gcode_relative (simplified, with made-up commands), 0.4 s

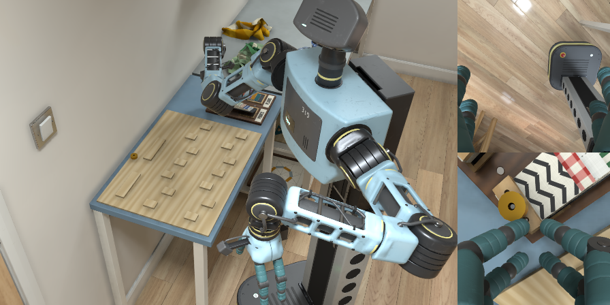R 131 -653 73, 0 0 -100, -18 98 0, 9, tips 19 -11 130, 19 13 131, -19 13 131, -19 -13 131. L 385 374 395, 0 0 -100, 0 -100 0, 112, tips 19 66 131, 19 -66 131, -19 -66 131, -19 66 131. Base. Camera 676 936 1288, -27 -69 -67, -94 35 2

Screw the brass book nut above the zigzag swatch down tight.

T1 G91 G1 X0.4 Y-3.4 Z0.9 A-0.1 B-0.3 C-10.0 S28.0
T1 M100 (thumb) -1.0 -1.1 0.0
T2 G91 G1 X0.1 Y-0.4 Z0.1
